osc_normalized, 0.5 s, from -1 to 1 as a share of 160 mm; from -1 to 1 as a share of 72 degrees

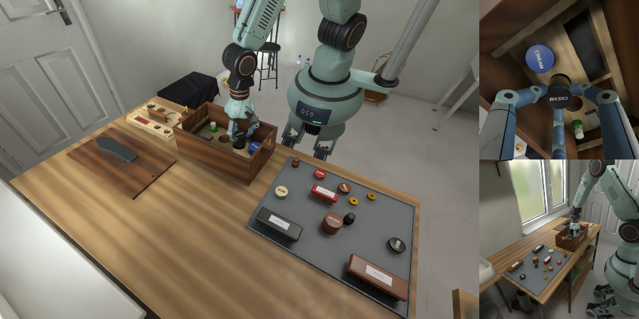R 390 -161 78, -1 0 -100, 50 -87 -1, 39, tips 0 -28 146, 24 13 146, -24 13 146. Base. Camera 888 145 561, -59 -36 -72, -53 85 1

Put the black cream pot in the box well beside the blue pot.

[0.009, -0.003, -0.030, -0.003, 0.001, 0.009, 0.65, 0.000, 0.000, 0.000, 0.000, 0.000, 0.000, 0.000, 0.000, 0.000, 0.000, 0.000, 0.000]
